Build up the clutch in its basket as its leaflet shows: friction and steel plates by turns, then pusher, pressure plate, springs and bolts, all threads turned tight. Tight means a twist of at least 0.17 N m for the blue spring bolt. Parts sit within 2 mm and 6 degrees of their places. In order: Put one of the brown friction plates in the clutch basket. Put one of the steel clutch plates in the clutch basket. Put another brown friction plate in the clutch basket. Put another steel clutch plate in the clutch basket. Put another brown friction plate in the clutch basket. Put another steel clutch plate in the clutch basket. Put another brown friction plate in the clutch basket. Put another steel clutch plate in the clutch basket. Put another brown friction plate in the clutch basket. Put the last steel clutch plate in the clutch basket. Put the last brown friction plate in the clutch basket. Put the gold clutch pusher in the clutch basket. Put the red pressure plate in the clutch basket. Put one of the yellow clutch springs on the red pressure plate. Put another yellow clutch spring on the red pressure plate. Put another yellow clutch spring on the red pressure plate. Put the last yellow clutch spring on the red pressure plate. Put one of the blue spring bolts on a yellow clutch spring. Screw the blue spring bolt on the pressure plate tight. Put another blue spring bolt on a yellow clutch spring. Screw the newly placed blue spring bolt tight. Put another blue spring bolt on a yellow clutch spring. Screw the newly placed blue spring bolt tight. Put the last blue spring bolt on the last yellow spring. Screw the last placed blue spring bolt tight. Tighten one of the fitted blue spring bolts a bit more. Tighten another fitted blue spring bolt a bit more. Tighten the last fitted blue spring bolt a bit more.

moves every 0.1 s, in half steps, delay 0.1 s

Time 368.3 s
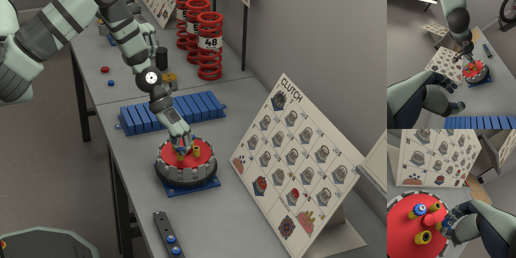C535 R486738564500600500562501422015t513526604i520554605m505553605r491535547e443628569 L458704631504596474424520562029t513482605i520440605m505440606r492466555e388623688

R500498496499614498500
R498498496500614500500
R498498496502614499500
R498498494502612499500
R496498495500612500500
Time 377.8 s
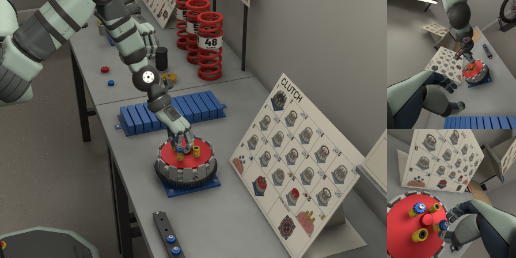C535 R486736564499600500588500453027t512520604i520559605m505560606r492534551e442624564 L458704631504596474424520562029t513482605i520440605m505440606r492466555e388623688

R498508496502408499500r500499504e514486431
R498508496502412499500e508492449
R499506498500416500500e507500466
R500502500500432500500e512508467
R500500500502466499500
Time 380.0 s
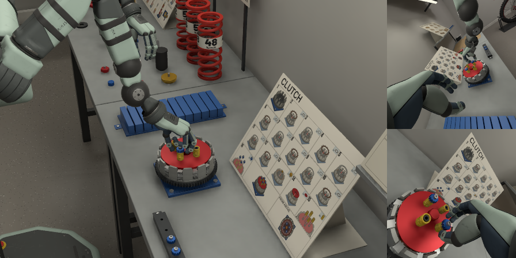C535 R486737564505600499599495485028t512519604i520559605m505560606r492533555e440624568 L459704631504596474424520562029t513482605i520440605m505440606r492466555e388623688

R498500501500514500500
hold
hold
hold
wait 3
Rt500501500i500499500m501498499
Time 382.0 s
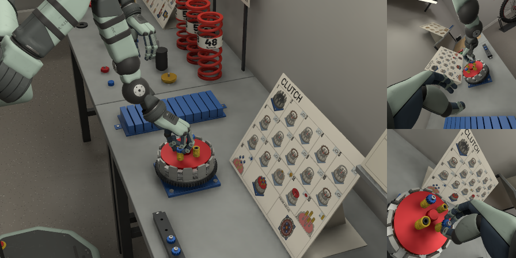C535 R486738564505600498597495476013t512527604i521553605m505552604r492534551e438625573 L459704631504596474424520562029t513482605i520440605m505440606r492466555e388623688

R498498501502520499500t504525489m500489495r500501498e507504495
R499498498501520497500
R499498498499518498500
R498498501500518500500r500501498
R500498500500518500500
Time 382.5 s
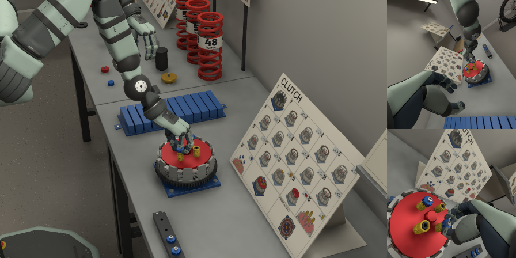C535 R486738564505600498591494460013t511527604i521552605m505552605r492535549e439626574 L458704631504596474424520562029t513482605i520440605m505440606r492466555e388623688

R499498498500518500500
R499498498500520500500e509506492
R499498498500518500500e516506482
R499498498500510500500
Rt507525489r500501500
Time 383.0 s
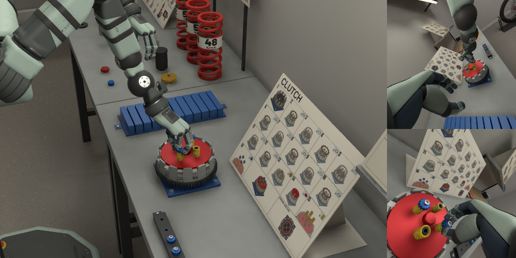C535 R486738564504600497583495444013t510527603i521552604m505553605r492535547e440627573 L459704631504596474424520562029t513482605i520440605m505440606r492466555e388623688

hold
hold
hold
R499498498500508500500
R499498498499514498500
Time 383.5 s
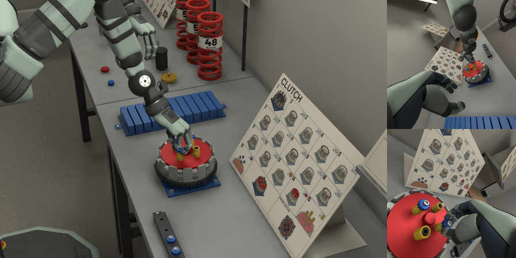C535 R486738564504600497582495443013t511526604i521552604m505553605r491536547e440627573 L458704631504596474424520562029t513482605i520440605m505440606r492466555e388623688

R497498499501516497500
R499498498502516499500
R499498498500516500500
R499498498500514500500t507526488i496487495
R499498498500514500500
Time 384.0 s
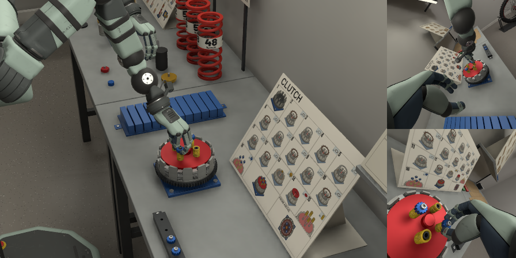C535 R486738564504600496573494432013t511527604i521552604m505553605r491536547e440629575 L458704631504596474424520562029t513482605i520440605m505440606r492466555e388623688

R499498498500516500500
R497498499500516500500
R497498499500516500500
R499498498500516500500
R499498498500514500500
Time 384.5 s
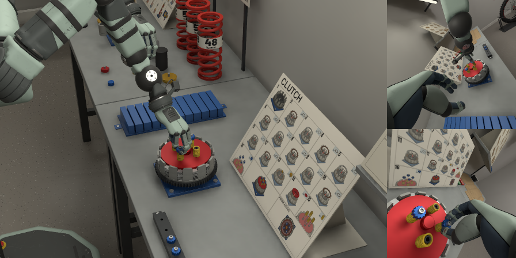C535 R486738564503600496563495422014t512527604i519553605m505553605r491536547e440630576 L459704631504596474424520562029t513482605i520440605m505440606r492466555e388623688

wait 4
R499496498
R498496496
hold
hold
R499496498499508498500
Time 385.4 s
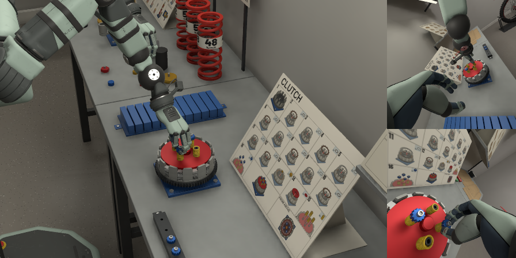C535 R486738564503600495558495419014t512526604i519553605m505553605r491536547e441630576 L459704631504596474424520562029t513482605i520440605m505440606r492466555e388623688

R499496498499516498500
R499496498500516500500
R498496496502516499500
R498496496502516499500
R498496496500516500500
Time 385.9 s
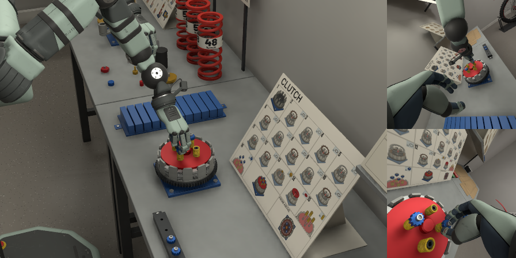C535 R486738564503600495549495413014t512526604i519553605m505553605r491536547e441632576 L459704631504596474424520562029t513482605i520440605m505440606r492466555e388623688

R497498497500516500500
R497498497500516500500
R497498497500516500500
R497498497500516500500
R497496497500516500500
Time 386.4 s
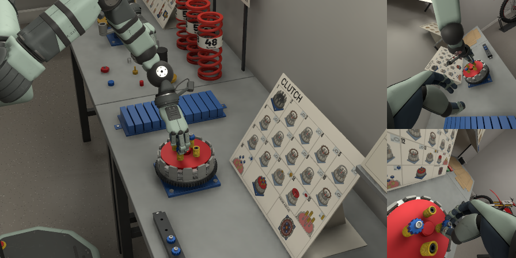C535 R487738564502600495534495406014t513527604i519553605m505553605r491536547e443634576 L459704631504596474424520562029t513482605i520440605m505440606r492466555e388623688

R497498497500514500500
R497498497500510500500
hold
Rt505525489i499487495m500486493
hold
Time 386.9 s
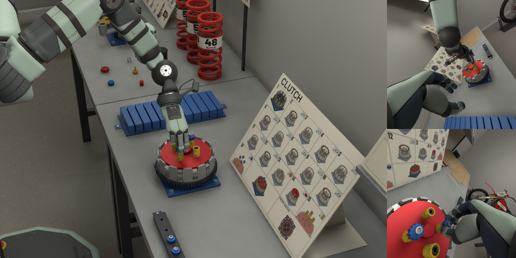C535 R487737564502600495526495404014t512527604i520552605m506554605r491536547e443635576 L459704631504596474424520562029t513482605i520440605m505440606r492466555e388623688

hold
R497498497500504500500
R497498497500510500500
R498498496500512500500
R497496497500510500500
R497496497500510500500
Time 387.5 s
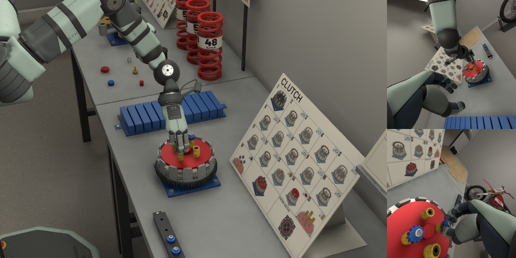C535 R487737564501600495519495402014t512527603i521552605m507554605r491536547e444636576 L459704631504596474424520562029t513482605i520440605m505440606r492466555e388623688

R497498497500512500500
R497498497500512500500
R497498497500512500500
R497498497500512500500t508525489
R497496497500510500500
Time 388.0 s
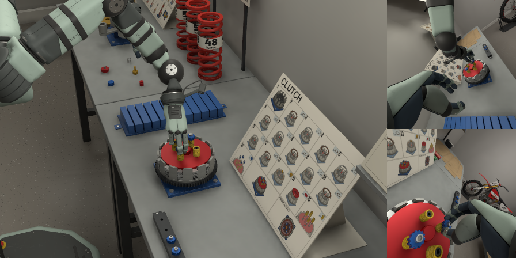C535 R487738564501600495510495401014t511527603i521551604m507554605r491536547e445637576 L459704631504596474424520562029t513482605i520440605m505440606r492466555e388623688

R497498497500510500500
R497498497500512500500
hold
Rt510525489
hold
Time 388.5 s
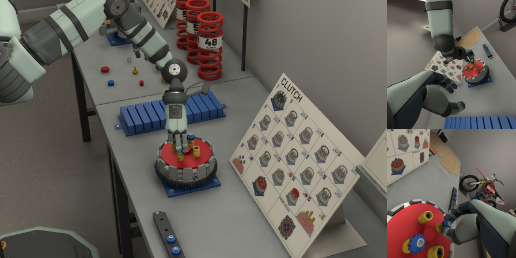C535 R487737564500600495503495400014t511527603i521551605m507554605r491536547e446638576 L459704631504596474424520562029t513482605i520440605m505440606r492466555e388623688

hold
R497498497499504498500
R497498497499508498500
R495498498500508500500
R492496501501508502500t494519491i498490496m498486494
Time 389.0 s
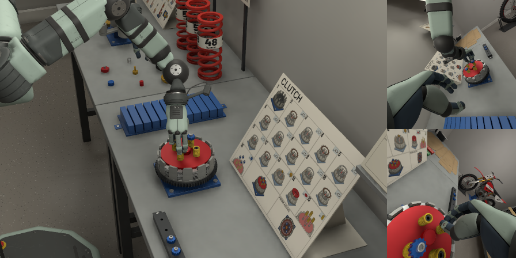C535 R488738563501600494499494400000t523540599i520547603m506551604r491536547e446639576 L459704631504596474424520562029t513482605i520440605m505440606r492466555e388623688

R492496506501508502500t493510496i498490497
R492498508500506500500
Rt494510496i498488496m499490496
Rt495508496
R498504510503500501500t495507497i499489496m499492497
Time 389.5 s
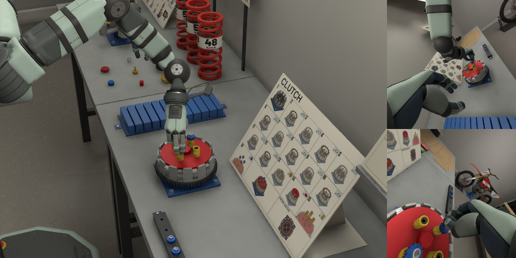C535 R487737563500600493493493400000t521544598i519549605m506547603r491536547e446640576 L458704630504596474424520562029t513482605i520440605m505440606r492466555e388623688

Rt495504498i499490496m499493497
Rt495502499i499491497m499494498
R498504510t494496501i499495498m500498499r500499501
Rt493484505i500504500m500507501r500499504
Rt493476506i500510500m500512501r500497506
Rt492473507m500513502r500498506
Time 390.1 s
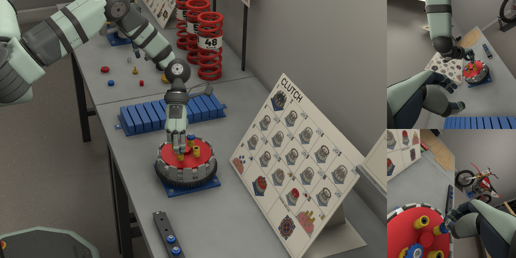C535 R487737563500600494492494400000t519543598i520553605m505553604r492535551e446640576 L459704631504596474424520562029t513482605i520440605m505440606r492466555e388623688

Rt492469506m500508501r500499505
Rt491467506
Rt490464505m501500500
Rt488464504m500499500
Rt489467501
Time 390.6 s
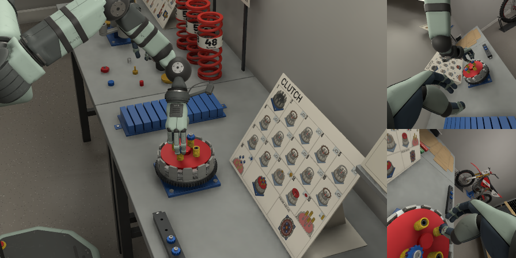C535 R486736564500600495493495400032t512514604i520559605m506560605r492534556e446639576 L458704631504596474424520562029t513482605i520440605m505440606r492466555e388623688

Rt498494500
Rt503511500
Rt504517501
Rt503512500
hold
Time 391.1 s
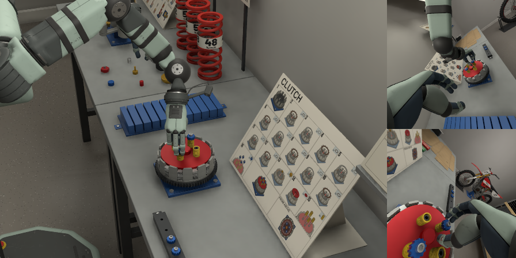C535 R487737564500600495493495400032t511515605i520559605m505559605r492534556e446640576 L458704631504596474424520562029t513482605i520440605m505440606r492466555e387623688

R500498500500494500500t501503500
R499498498500466500500
R497498497500436500500
R495498498500424500500
R497498497500422500500
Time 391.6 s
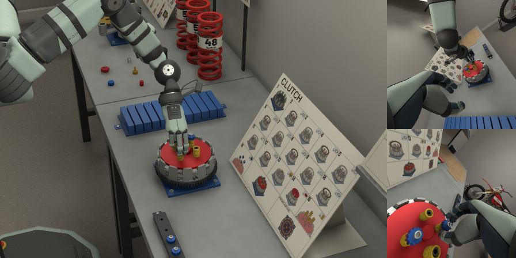C535 R487737564502600495526494404028t512519604i520559605m505559605r492534556e444636576 L459704631504596474424520562029t513482605i520440605m505440606r492466555e388623688

R497500497500422500500
R499500498500424500500
R499500498500424500500
R499498498500422500500
R498498496500422500500
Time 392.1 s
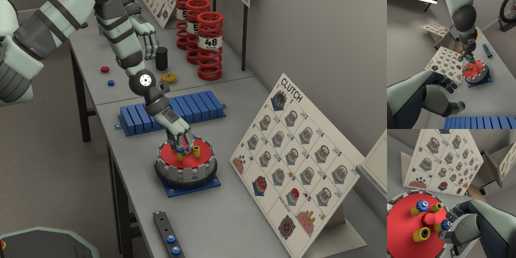C535 R486738564504600497585495447028t512519604i520559605m505559605r492534556e440627574 L459704631504596474424520562029t513482605i520440605m505440606r492466555e388623688

R498500496500424500500
R498500496501426502500
R498500496501426502500e517490423
R500500496500426500500
R500498500500428500500e519508409
